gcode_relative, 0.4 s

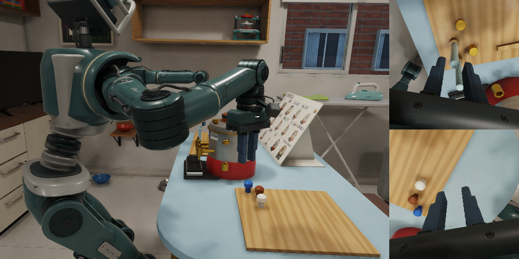R 279 -464 191, -1 -1 -100, -100 -6 1, 24. L 554 107 140, 0 0 -100, 43 -90 0, 26. Base. Camera -229 -949 428, 56 79 -24, 82 -58 2

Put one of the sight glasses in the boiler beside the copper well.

T2 G91 G1 X-0.2 Y-0.9 Z-15.6
